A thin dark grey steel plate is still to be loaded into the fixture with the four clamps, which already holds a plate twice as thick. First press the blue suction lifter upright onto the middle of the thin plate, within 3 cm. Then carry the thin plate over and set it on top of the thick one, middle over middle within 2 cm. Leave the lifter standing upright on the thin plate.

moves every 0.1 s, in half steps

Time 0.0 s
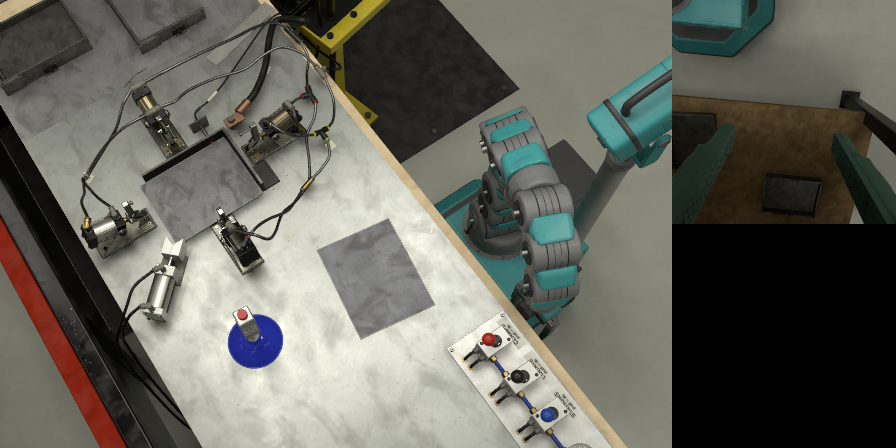C567 R583916372500600500556500417080e572843431

R499498502
R499494502
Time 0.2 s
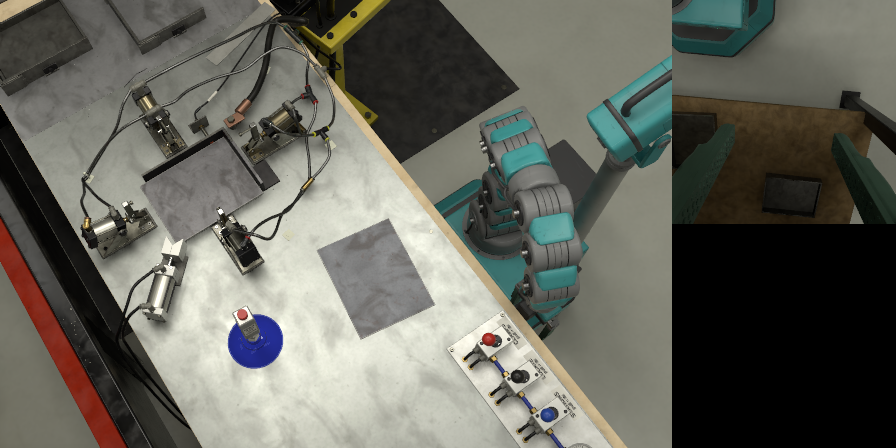C567 R583915372500600500556500417080e572843431

R499482502e501482498
R499464502e500464500
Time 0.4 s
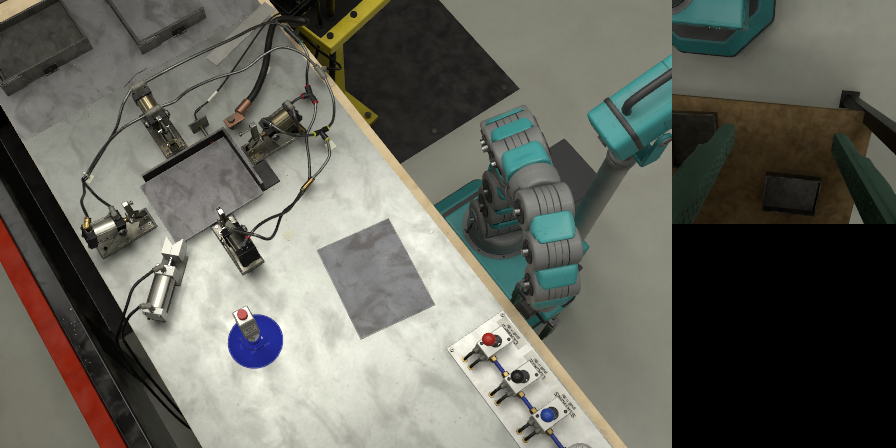C567 R583912372500600500556500417080e572842431

R499452502e501456498
R500450500e503458499
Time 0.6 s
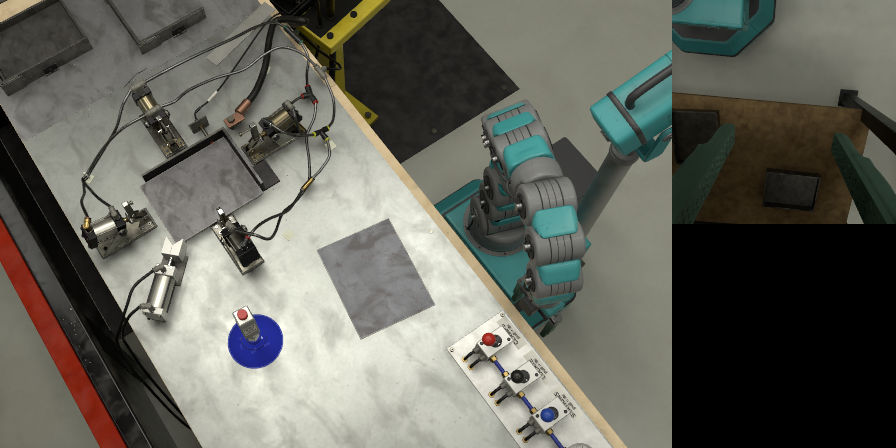C567 R583907372500600500556500417080e572837431

R500454500e501460498
R499458502e501460498
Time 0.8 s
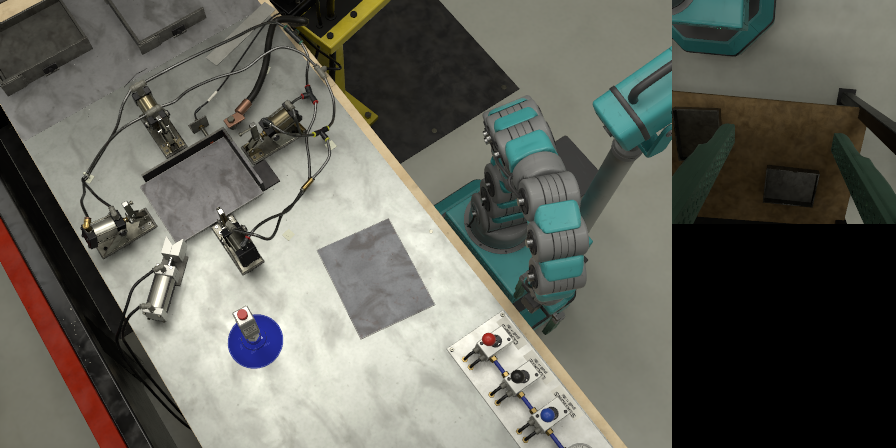C567 R583902372500600500556500417080e572832431

R499460502e501460498
R499464502e500462500
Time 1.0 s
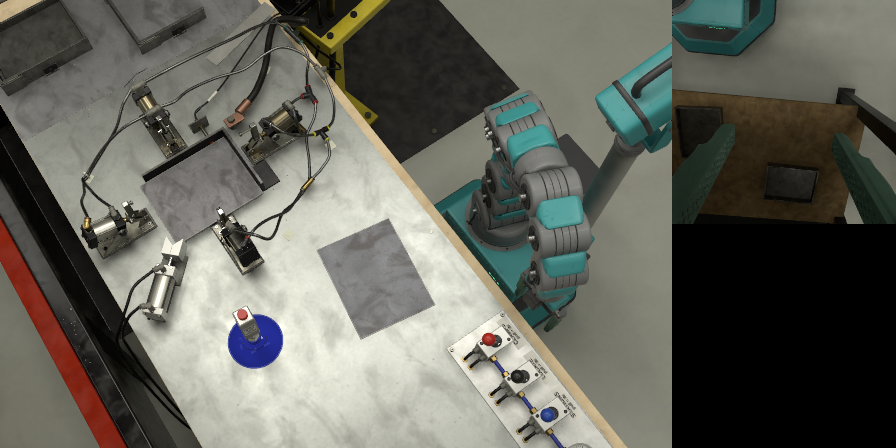C567 R583898372500600500556500417080e572828431

R499474502e498466499
hold
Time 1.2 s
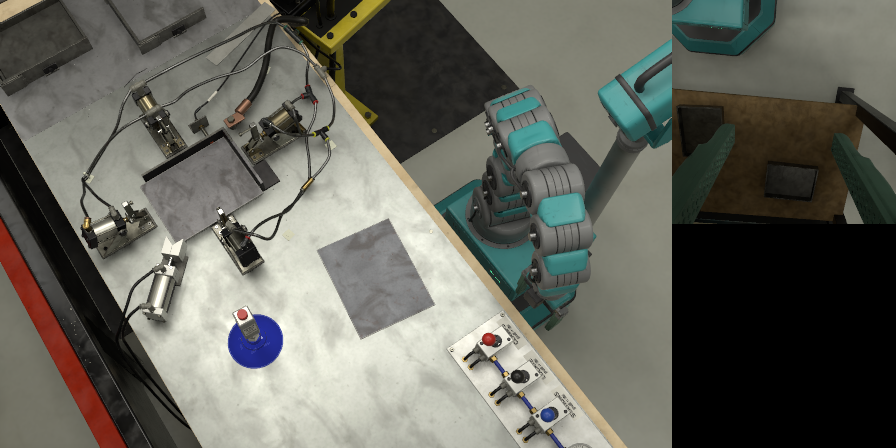C567 R583895372500600500556500417080e572824431

hold
hold
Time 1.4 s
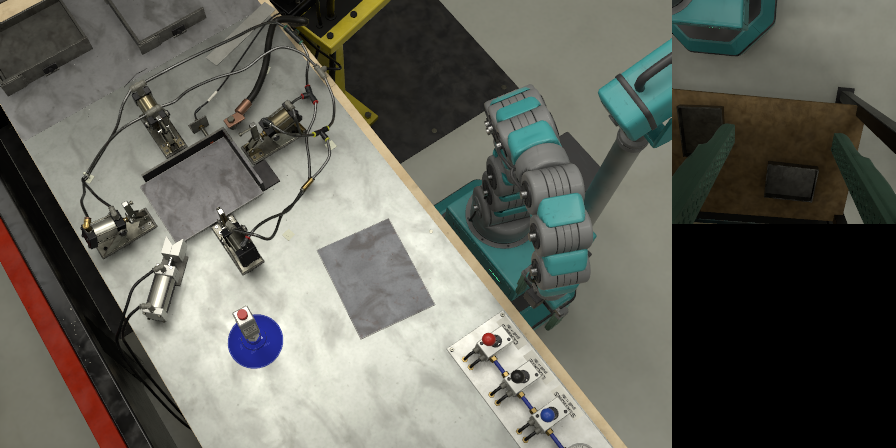C567 R582896372500600500556500417080e572823431

hold
hold
R503492502496498500500
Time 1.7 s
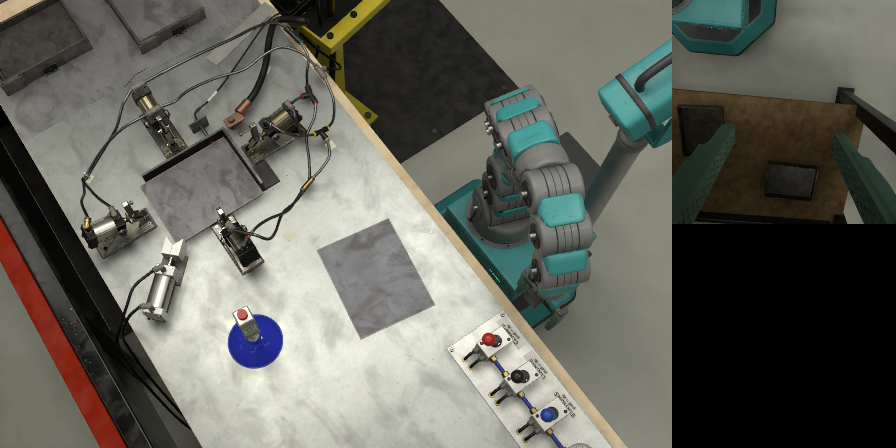C567 R582896372500600500556500417080e572823431

R507484504493496500500
R509470508486494503500
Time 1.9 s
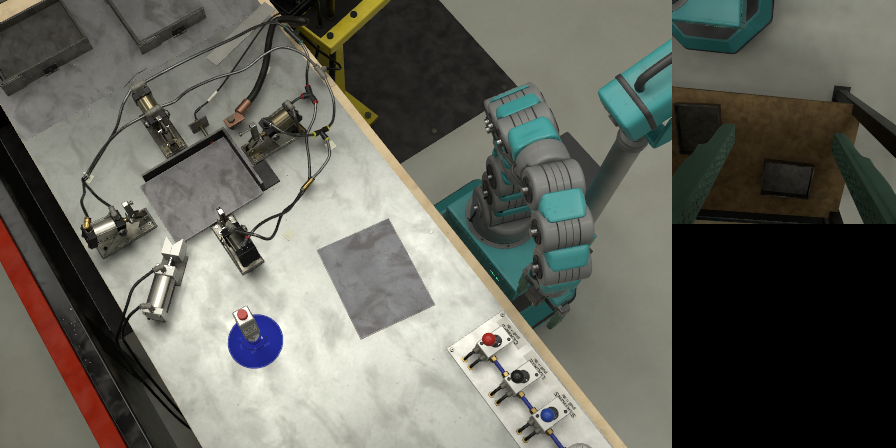C567 R583894373500600498557498418080e572823433

R510460511479492503500
R507448514473490504500
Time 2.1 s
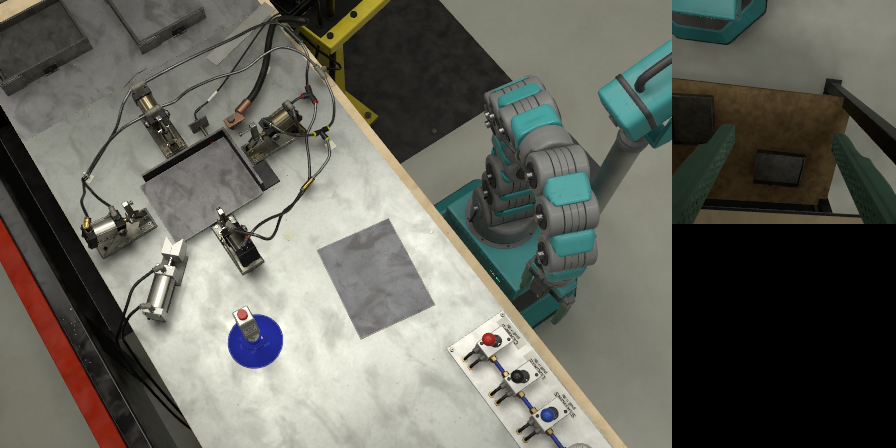C567 R584890374499599489560492420080e573821440

R505440515470486507500
R497436519470484509500
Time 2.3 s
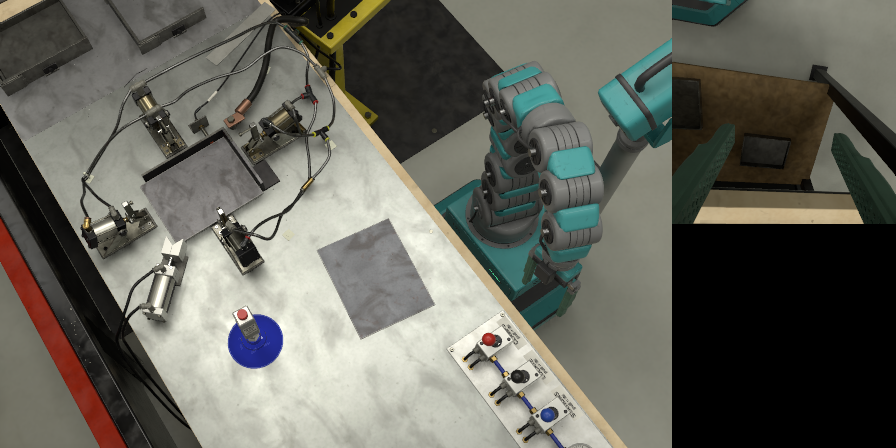C567 R585883375497597478564485425080e574820449

R488436518471484512500e496496576
R477434514473484516500e492498571
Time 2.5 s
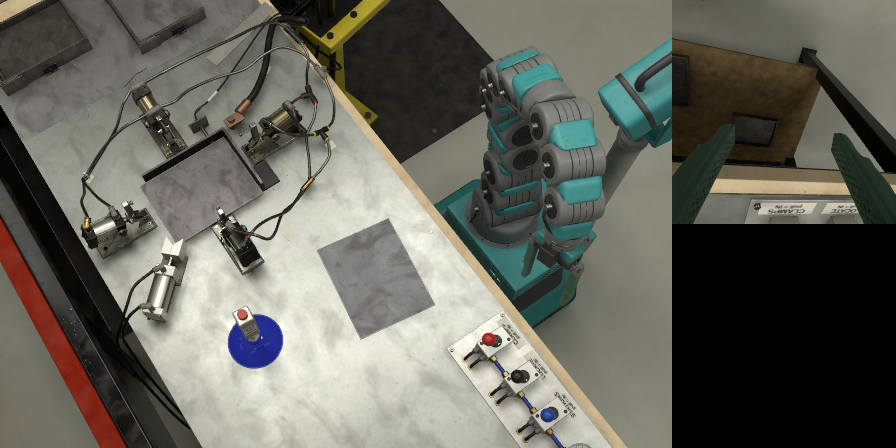C567 R584876377494594467569480431080e573820458

R467434514476484518500
R454438513479486522500
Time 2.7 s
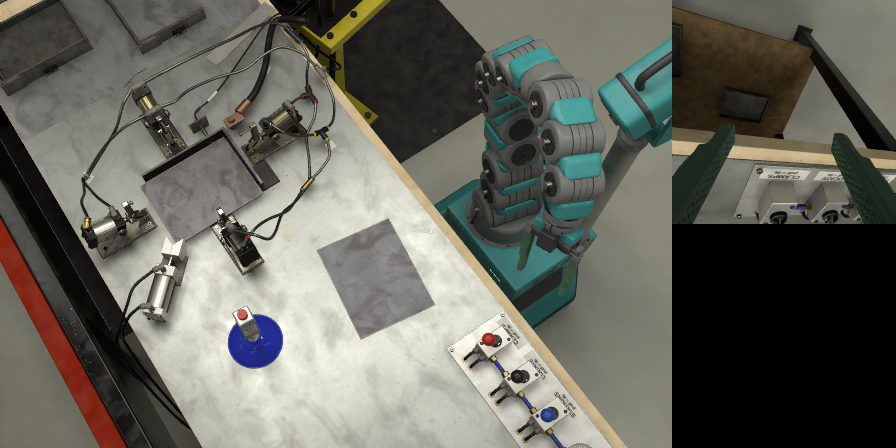C567 R580869379490590457575479437080e573820465

R440440511483486527500
R427444505489488531500
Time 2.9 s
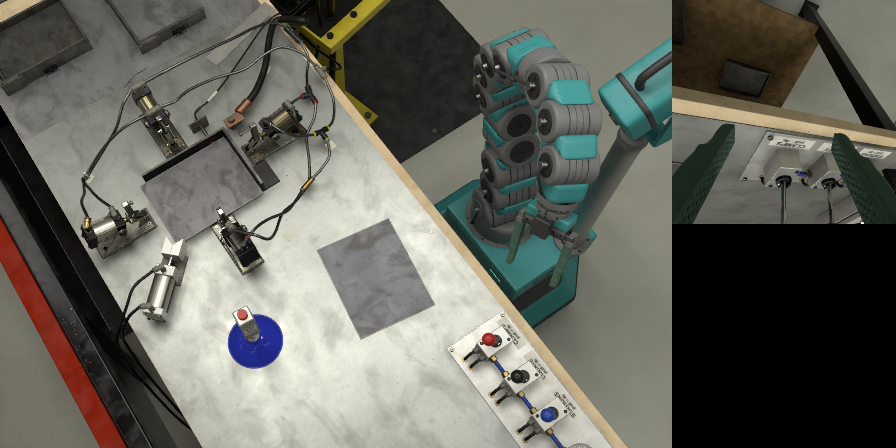C567 R574862380484585450580482443080e572820471

R419450500494492534500
R411460497498496537500e499500502
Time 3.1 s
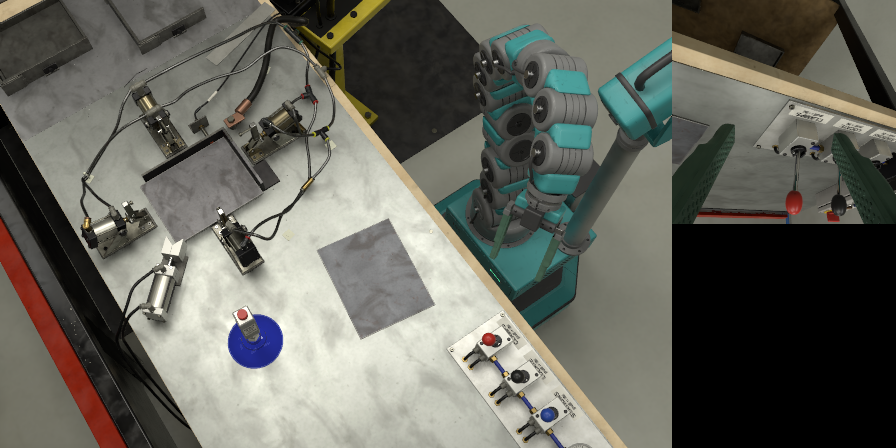C567 R565856380475581447584491446080e572819472

R405466496502498537500
R403472492508502536500
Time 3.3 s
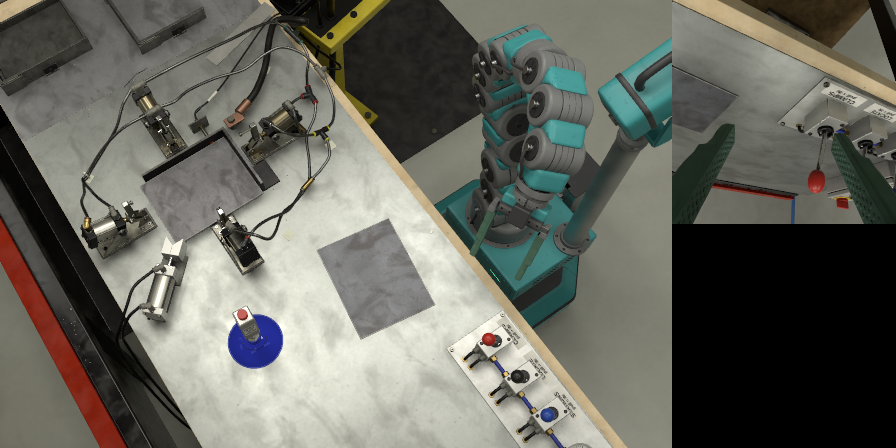C567 R558853380468578447585500447080e571820472

R404478490510506535500
R408484488512508536500
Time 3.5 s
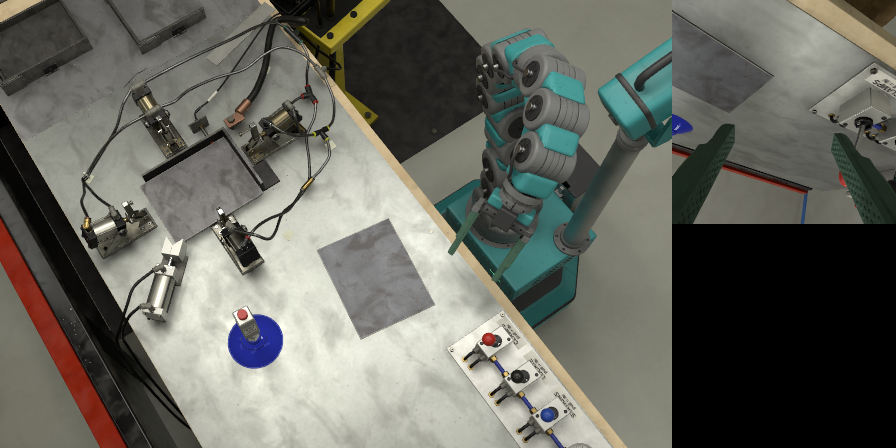C567 R544850378454574451583516447080e572819469

R411484490513510535500
R414486489514510533500e510500459
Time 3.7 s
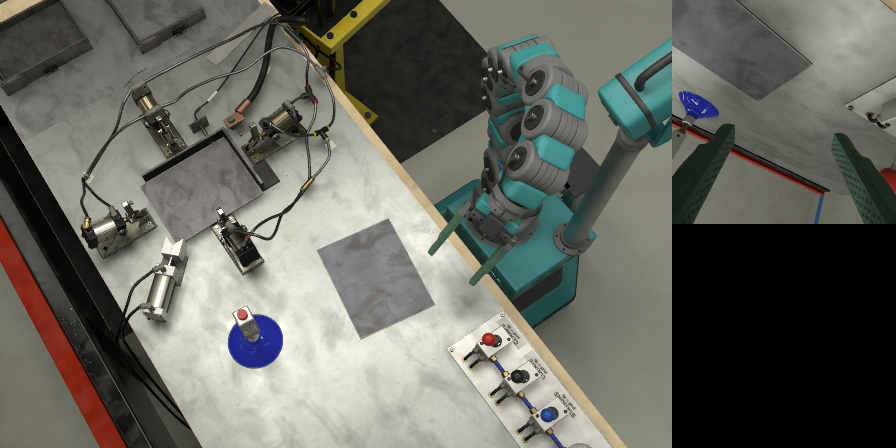C567 R535848377443570457578529445080e574819464

R417488489514508533500
R420490487517508533500
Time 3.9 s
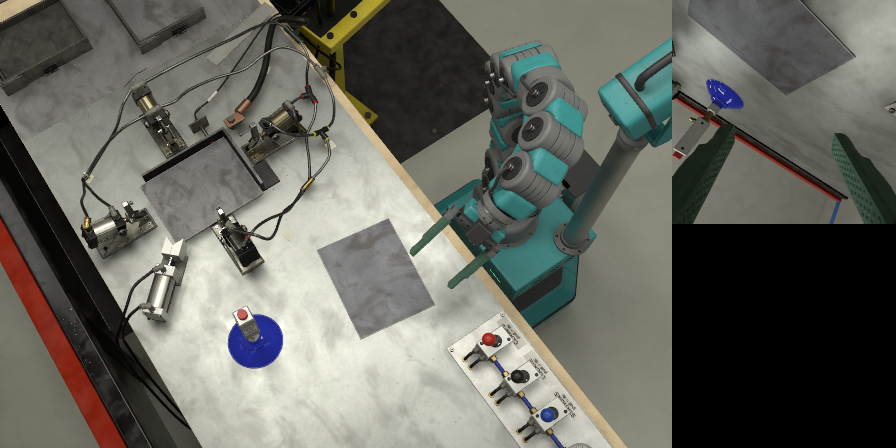C567 R526846375434565462572542445080e575819460

R424490489517506533500
R427490488517504533500
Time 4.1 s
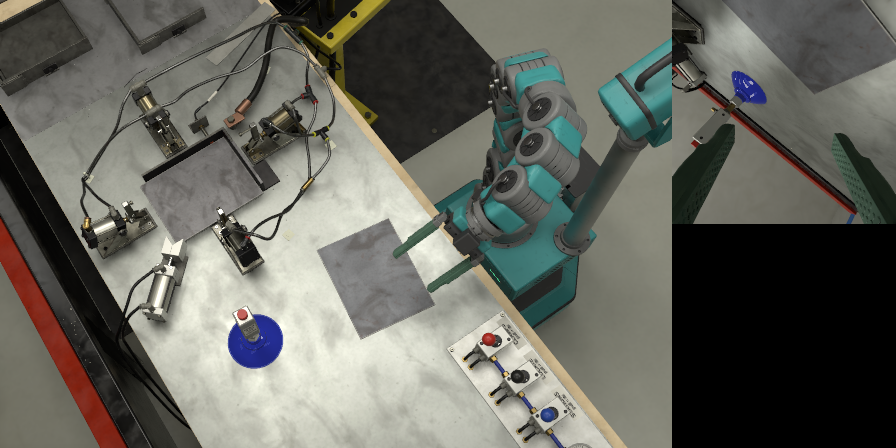C567 R517845374426559468565554447080e576819455

R429488492520504532500
R433488490521502530500
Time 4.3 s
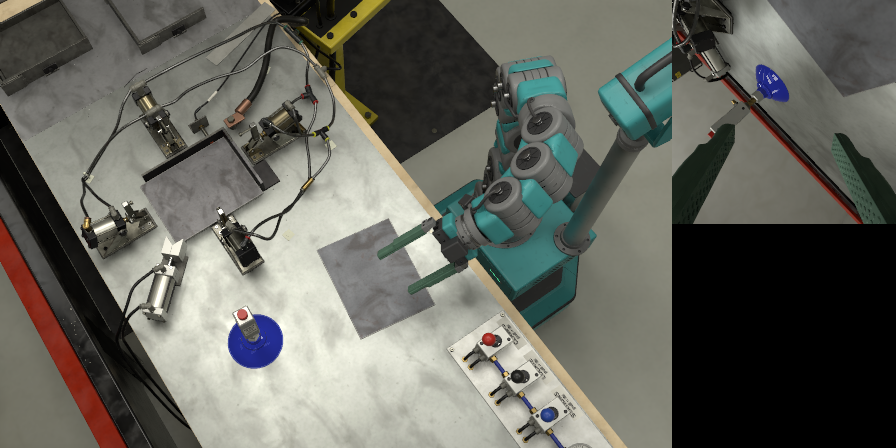C567 R510844373419552474558565450080e577820450

R436488489522500529500e493510462
R439488494523498527500e492512468
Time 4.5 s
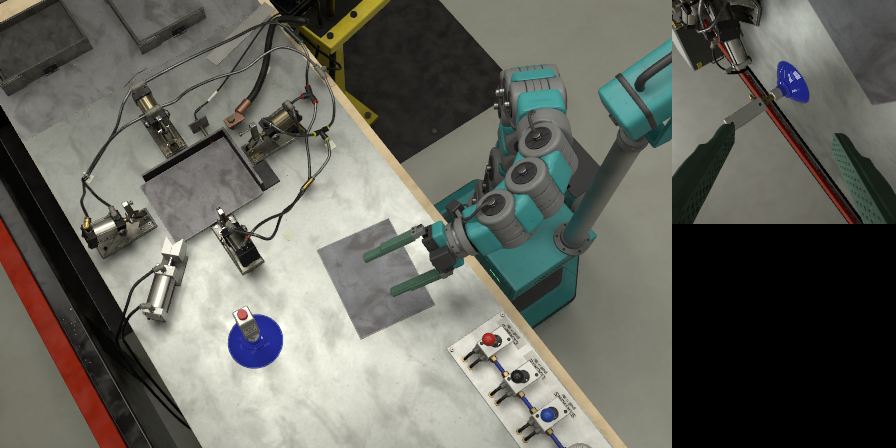C567 R502843371413545478550575457080e576821445

R443486496523496527500e494510472
R446484496525496528500e495510475
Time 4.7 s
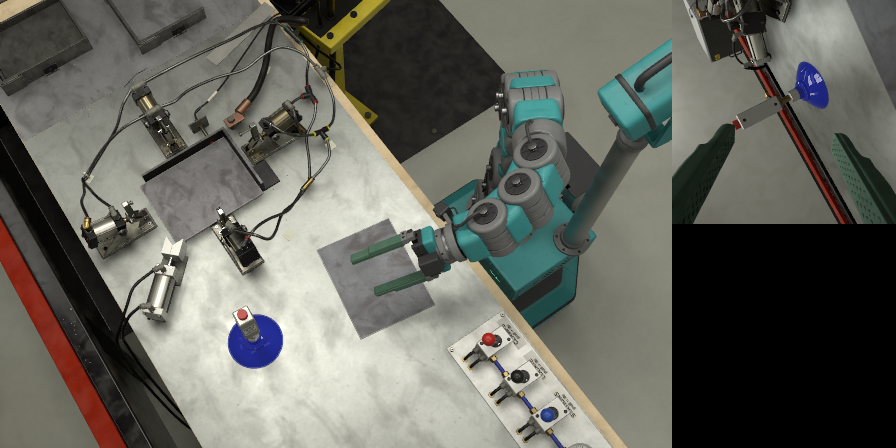C567 R496841371410538481543583465080e575822443

R449486493526494526500
R453490496528494523500
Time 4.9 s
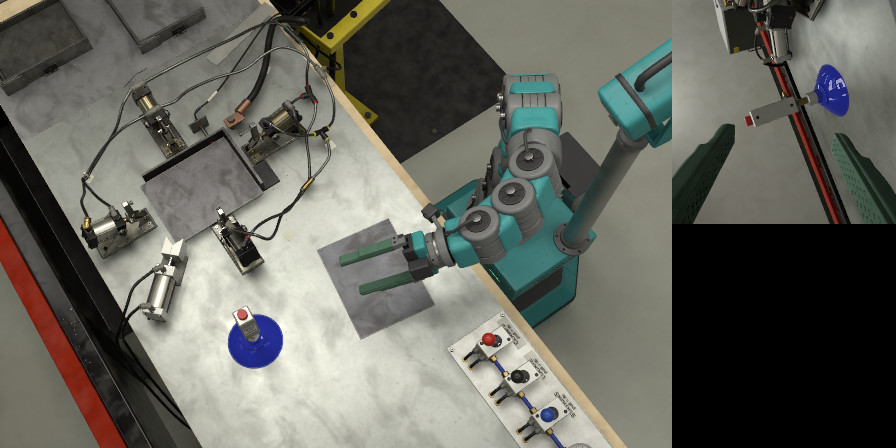C567 R490839370406531483534590474080e574823440

R457488496529492521500
R461486498527492520500
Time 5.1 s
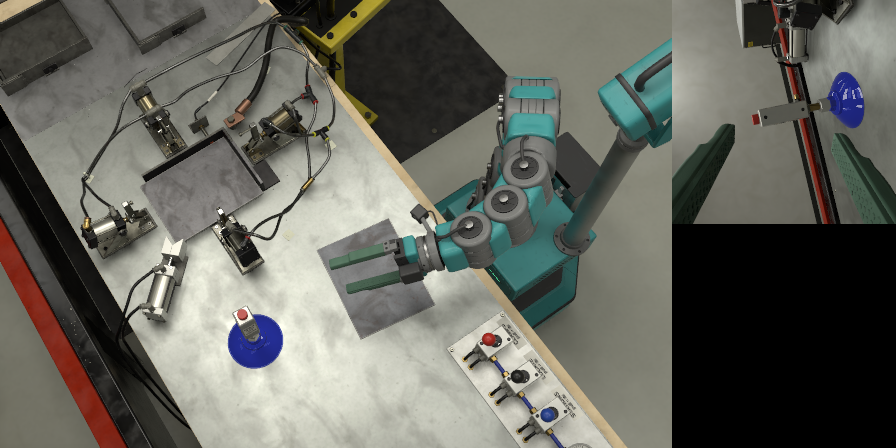C567 R486838369405525483527595486080e574824438

R462486499527492520500
R465486499529492518500
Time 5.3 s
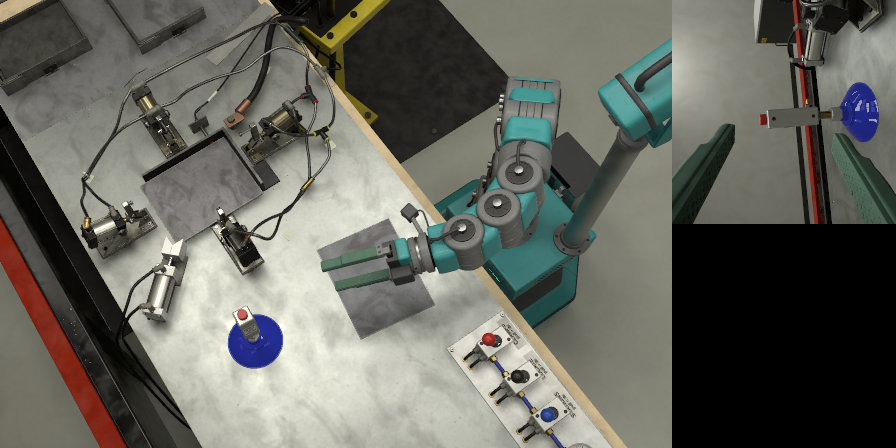C567 R481836369403519483520598497080e573825437

R467488503529492518500
R473488501530490517500e488506507
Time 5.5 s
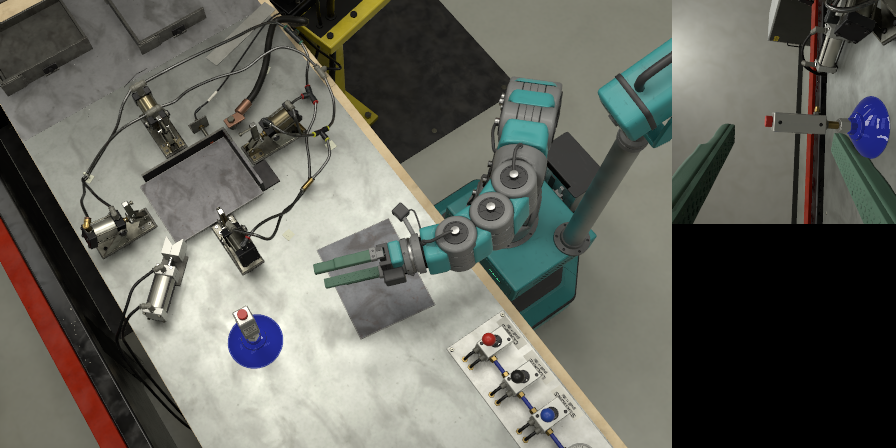C567 R478835369403514482513599509080e572825437

R476490501531490515500e486506507
R476492501531490515500
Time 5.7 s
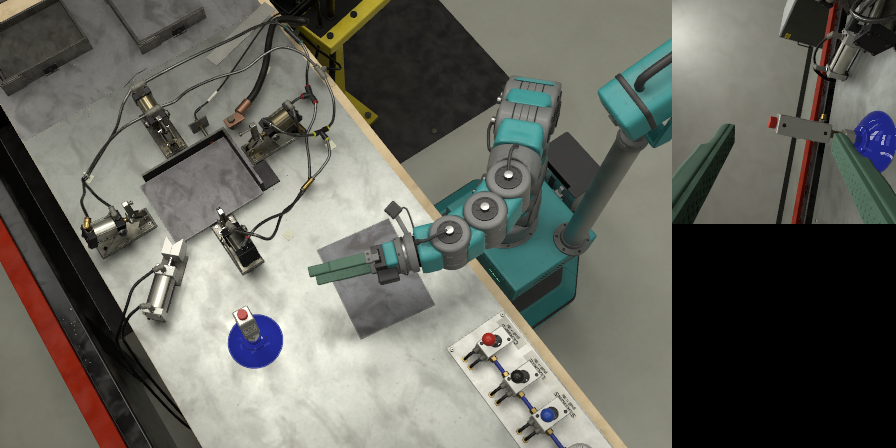C567 R475834369403511480507598521080e570826437

R478494500531490515500
R480494501531492515500
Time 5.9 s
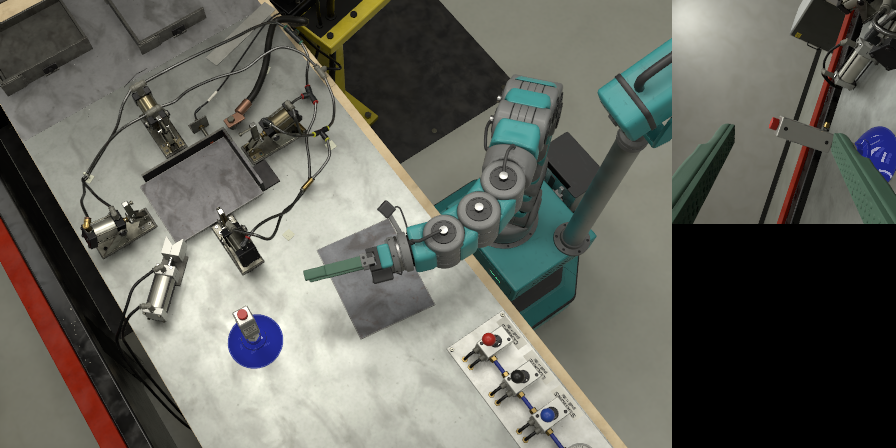C567 R473834368403509478502595530080e570827438

R482494502532492513500
R484496502533490512500
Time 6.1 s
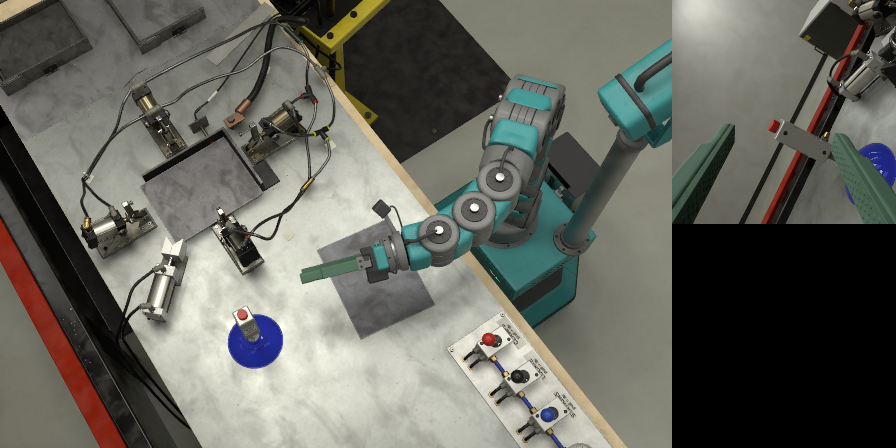C567 R470833368403506476494589545080e569827438

R485496505532492513500
R486498503532492513500
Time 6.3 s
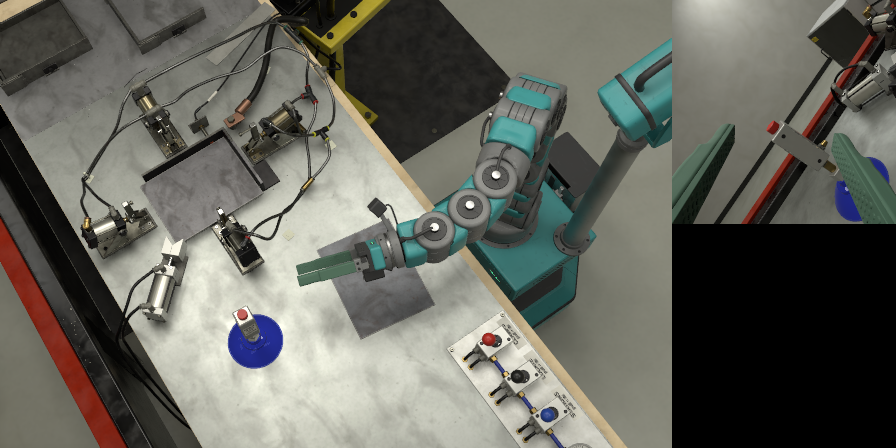C567 R469833369404504474488583555080e569827438

R489500502533492512500e490500512
R490500505534492510500e490500515
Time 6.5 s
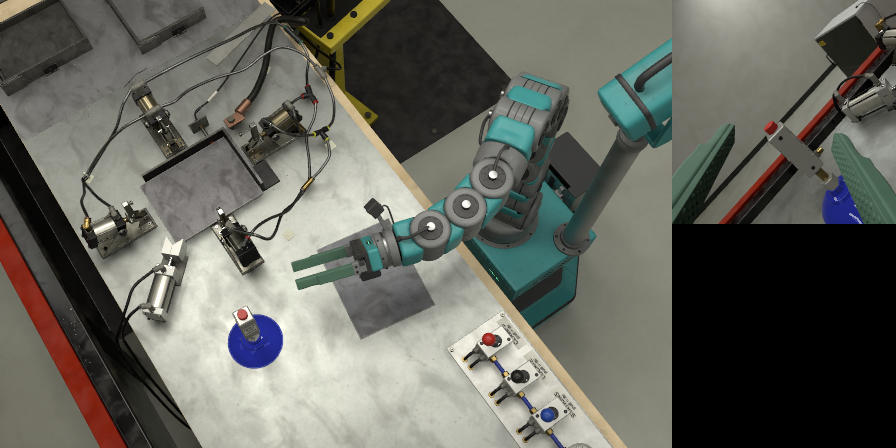C567 R467833369404502472483574565080e568827439

R490502505534492510500e495500511
R491502503533494512500e497502508
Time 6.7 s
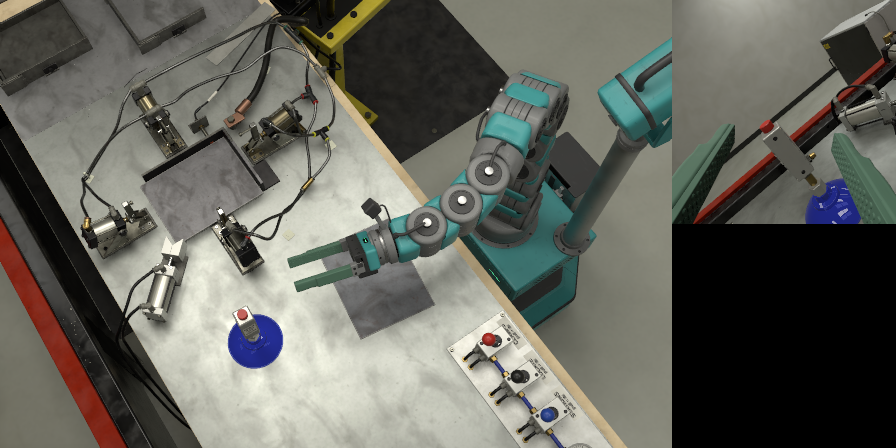C567 R466833369405502469478564574080e568827441

R492500505531494511500
R493500507534494510500
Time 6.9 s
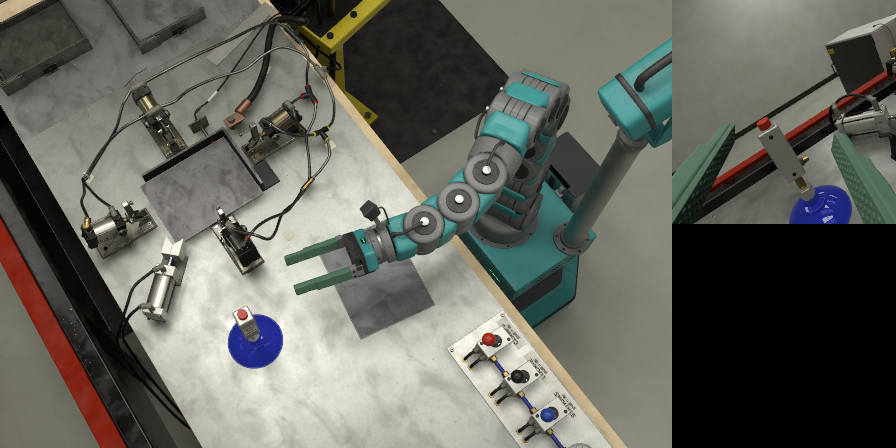C567 R465833369405502468474553580080e568827441

R494498506534494510500
R495498504533492512500
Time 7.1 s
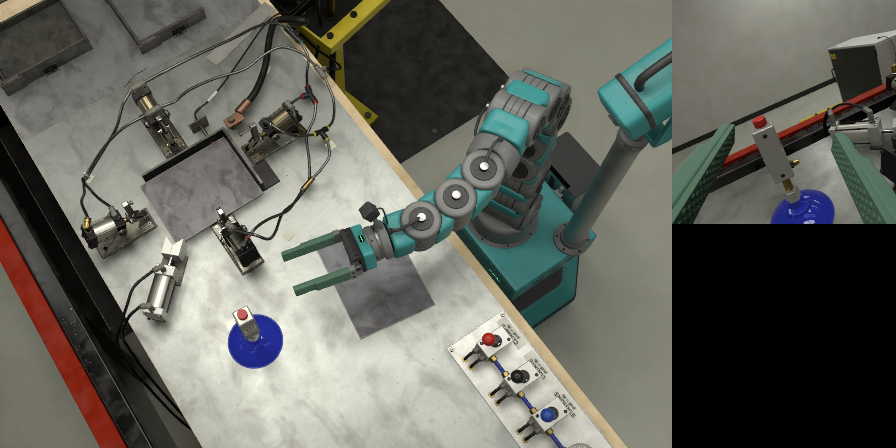C567 R465833370406503466470541586080e568827442

R496498507533492512500
R496496509533494512500
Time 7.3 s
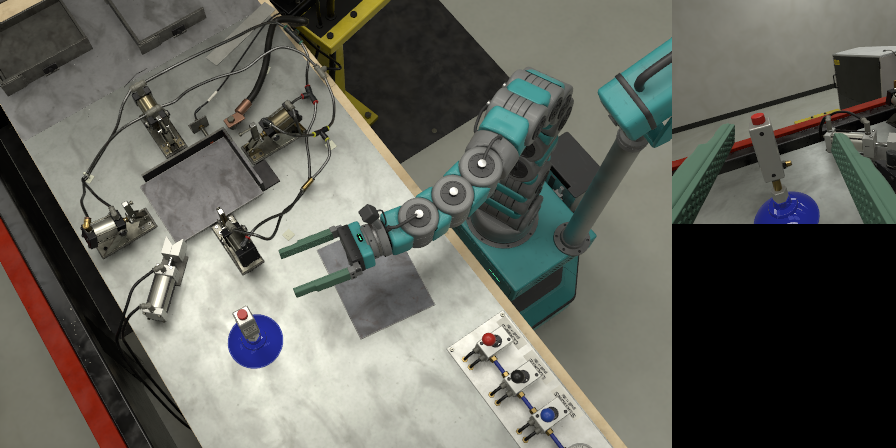C567 R464833370407503464466527590080e568827443

R497494505531494511500
R498494503528496509500e491498513
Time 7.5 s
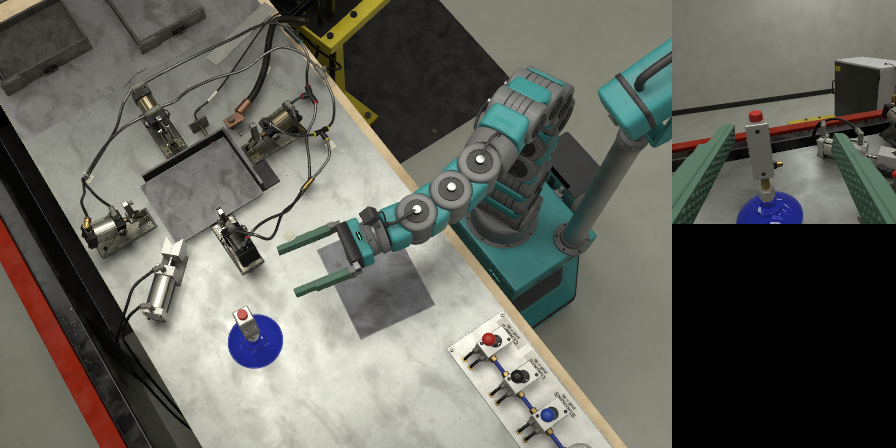C567 R464832370408504462463515592080e568827444

R500494504522496507500
R501494503516498505500
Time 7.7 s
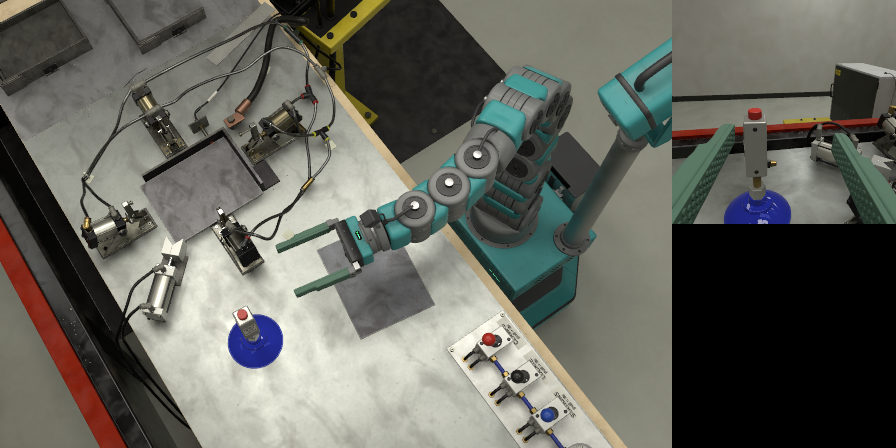C567 R464832370408505461461505592080e567827445

R501496503509498504500
hold
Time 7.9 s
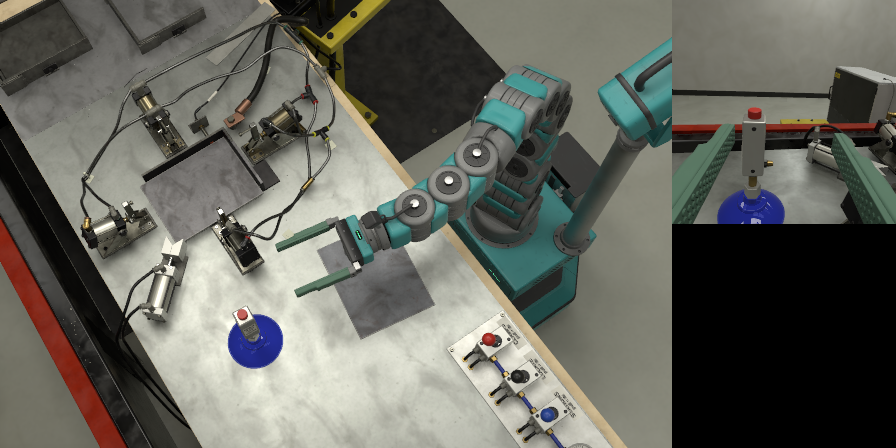C567 R464832370408505461461501592080e567826446

hold
hold
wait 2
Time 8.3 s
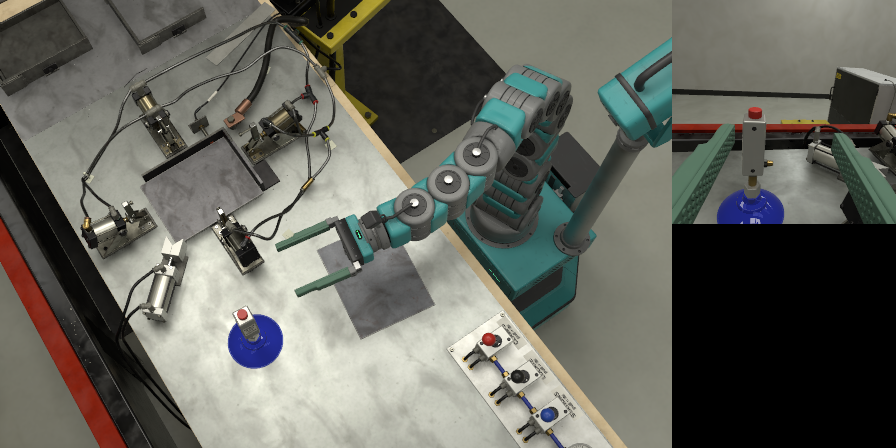C567 R464832370408505461461501592080e567826446

R500496504
hold
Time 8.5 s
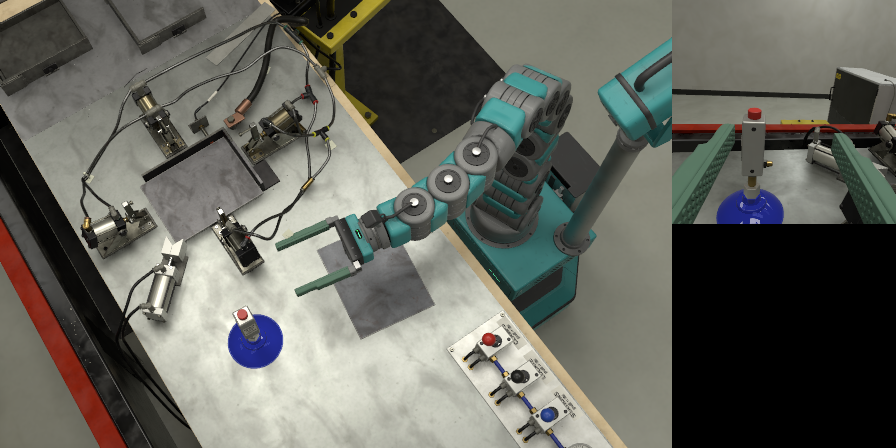C567 R464831371408505461461501592080e567826446

hold
hold
R496500500500498500500
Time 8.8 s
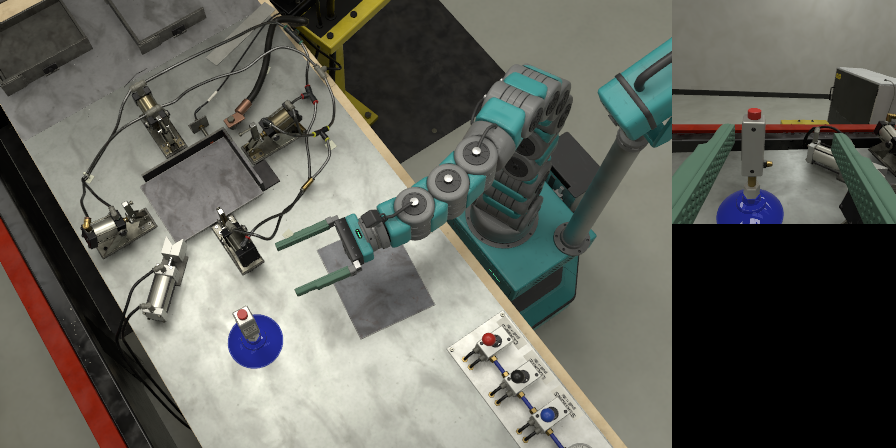C567 R464831371408505460460501592080e567826446

R493502493500494500500
R483508479499490502500
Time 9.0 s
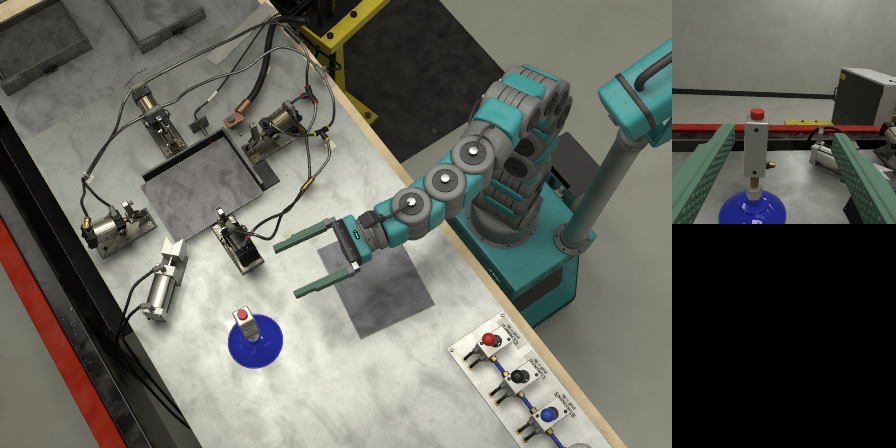C567 R463832369409504458458501591080e566826446

R471516467499488502500
R458530454500490500500e458512466
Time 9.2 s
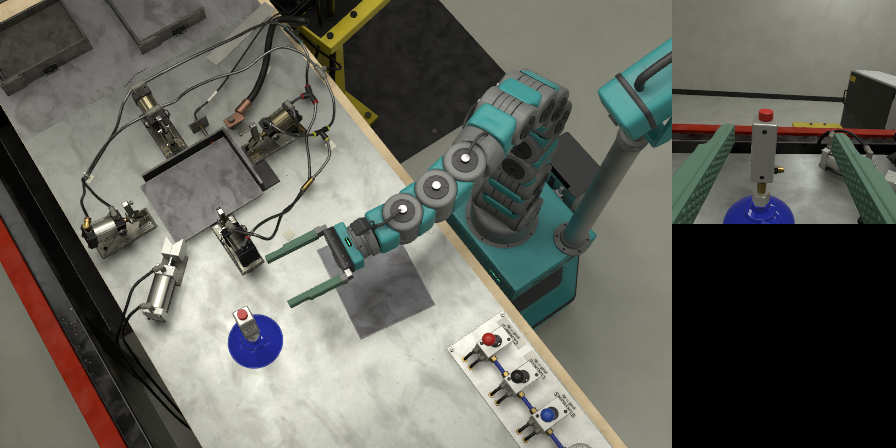C567 R459834365411504454454501589080e563827443

R449534450500494500500e447516456
R445530452e446518451
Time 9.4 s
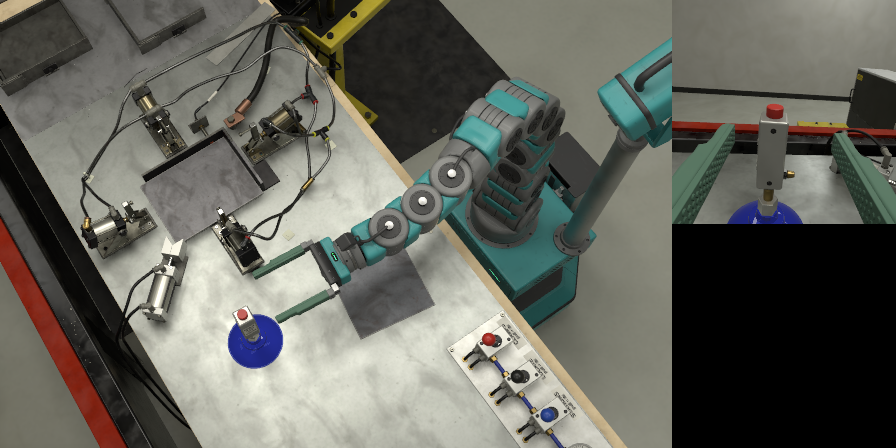C567 R453838359412505453453500588080e557829438

R445526460499500502500e448520452
R453516470498502503500e456518462
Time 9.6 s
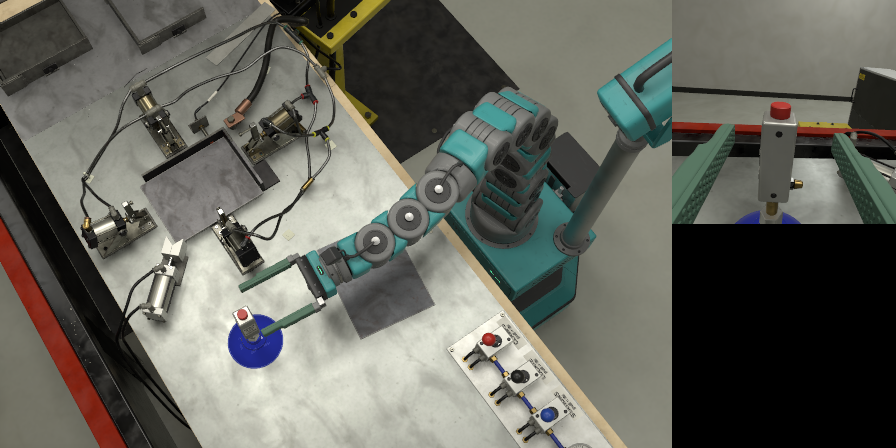C567 R447841354412504454453500589080e552831433

R462510478498502503500
R470504483
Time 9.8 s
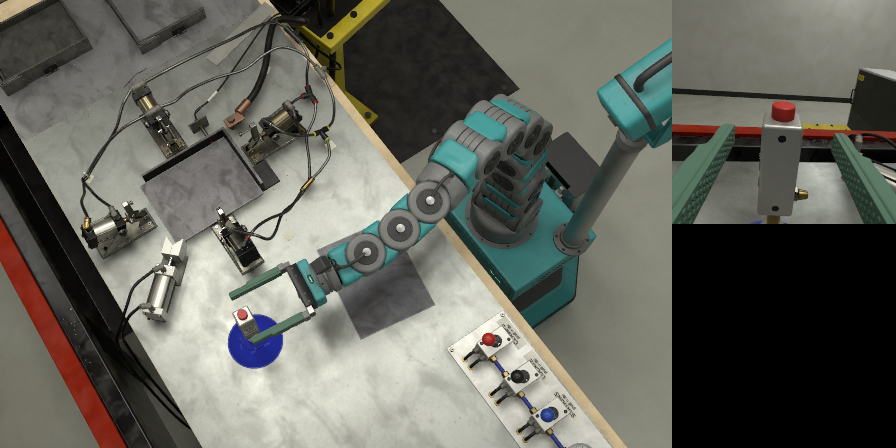C567 R443843352411504454454500589080e548833429

R474498488
R479496491
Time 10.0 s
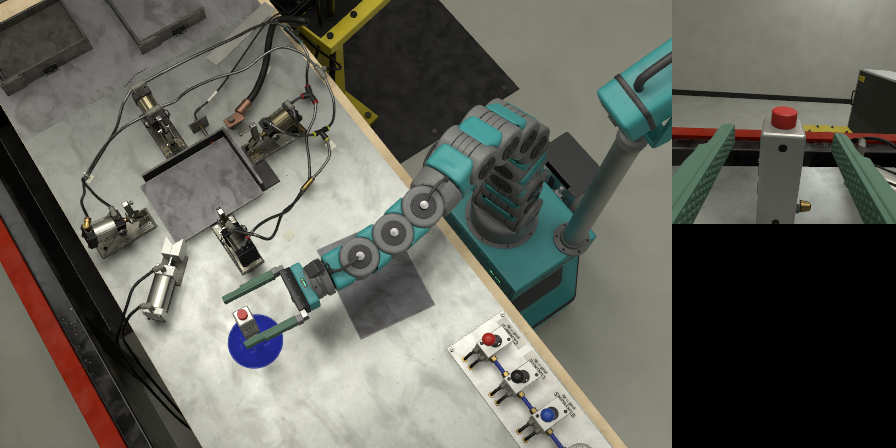C567 R440843350411503454454500589080e545833427

R483498494499502502500
hold
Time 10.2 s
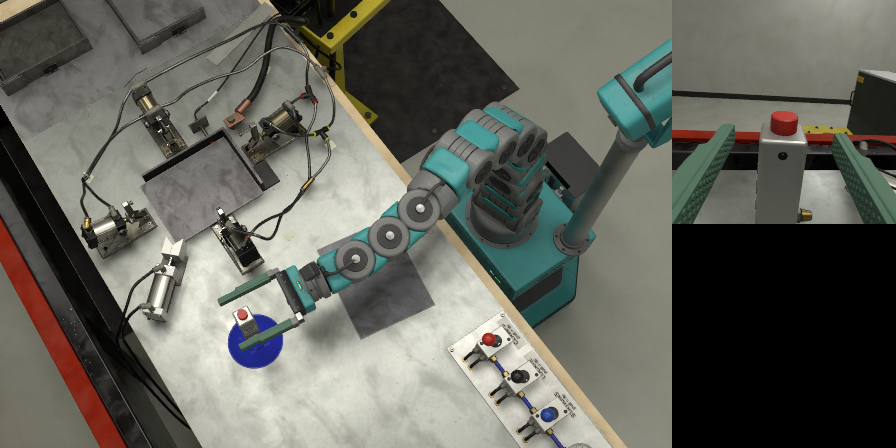C567 R439843349411503455455500589080e544834425

hold
R501498503
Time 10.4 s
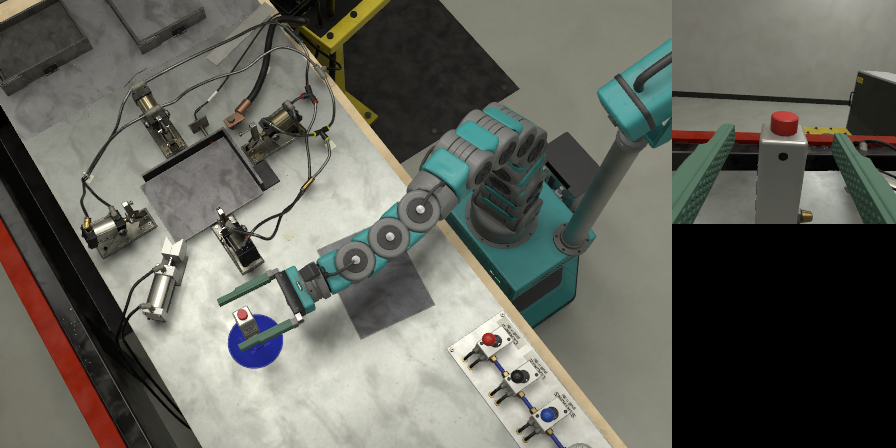C567 R439843349411502455455500589080e544834425

hold
R501498503500500500460
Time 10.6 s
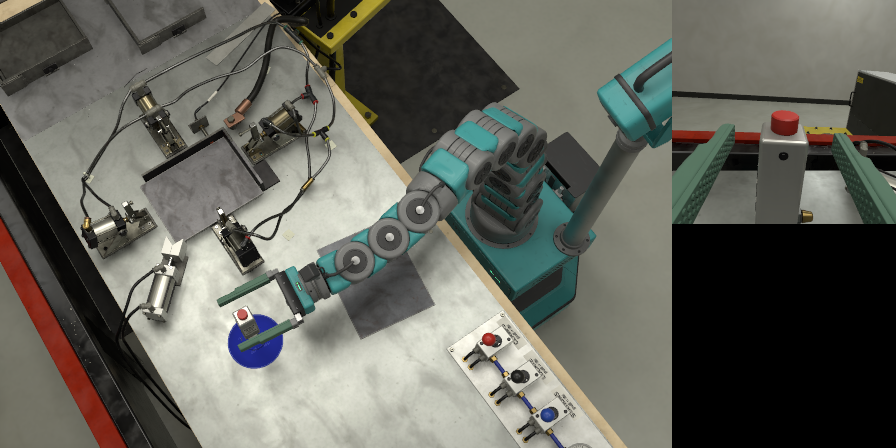C567 R439843349411502455455500589080e543834425

R501498503500500500460
R501498503500500500460
